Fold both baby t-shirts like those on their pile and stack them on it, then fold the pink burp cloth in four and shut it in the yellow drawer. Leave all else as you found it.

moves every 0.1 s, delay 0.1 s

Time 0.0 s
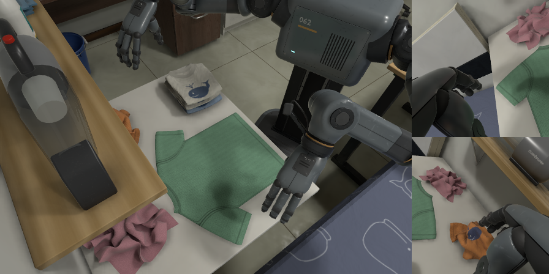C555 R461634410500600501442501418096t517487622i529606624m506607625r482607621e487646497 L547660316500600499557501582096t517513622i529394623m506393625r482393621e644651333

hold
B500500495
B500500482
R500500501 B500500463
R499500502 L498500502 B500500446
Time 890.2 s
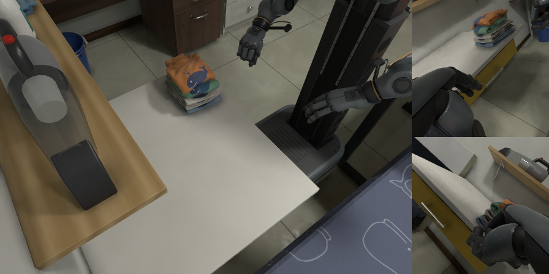C555 R541684456478592468448461424000t538563602i525542564m506540565r487537559e617602540 L597678392488597520599510510096t517511622i529396624m506395624r482395621e702588377

R500489505503500498500
R500496501 L500500500
hold
hold
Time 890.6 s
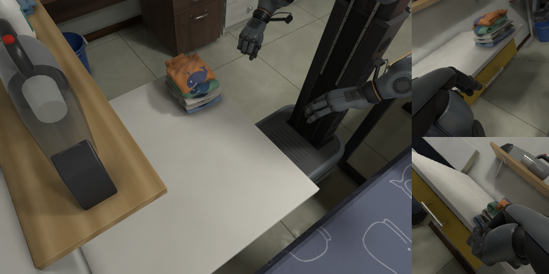C555 R541680458480594472447466422000t538563602i525542564m506540565r487537559e623599537 L597678392488597520599510510096t517513622i529396624m506393624r482393621e702588377

hold
Ri500498502
Rt499491508i499494519m500499508r500499503
Rt495468521i499507547m500506534r501497519
Rt490447521i502542558m500532553r499520553
Rt484446511i505567541m500565547r496554558
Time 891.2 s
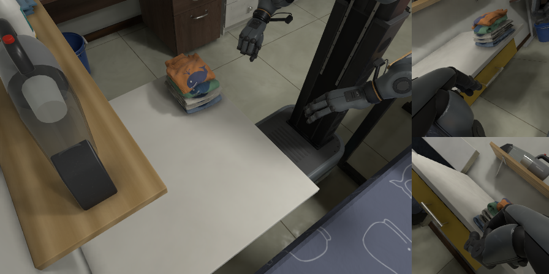C555 R541680457480594472447466422000t538549614i524536584m506538578r487535566e623599537 L597678392488597520599510510096t517513622i529396624m506393624r482393621e702588377

Rt485456500i505555511m500558524r494570536
Rt488475496i503527497m500534504r496544509
Rt493488497i501509498m500512499r498518498
Rr499509498
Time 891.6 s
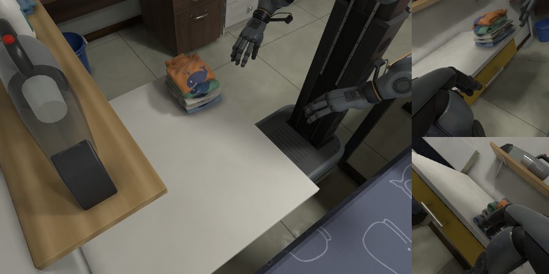C555 R541680457480594472447466422095t520492624i529603625m506602625r483598623e623599537 L597678392488597520599510510096t517513622i529396624m506393624r482393621e702588377

hold
hold
hold
hold
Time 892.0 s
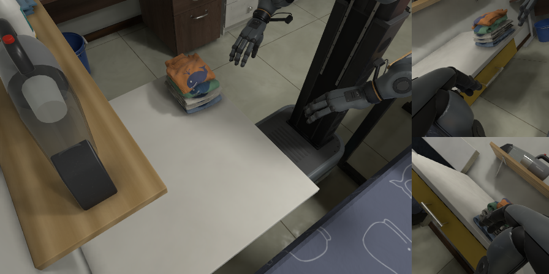C555 R541680457480594472447466422096t517487622i529606623m506606625r482606621e623599537 L597678392488597520599510510096t517513622i529396624m506393624r482393621e702588377

hold
hold
hold
hold
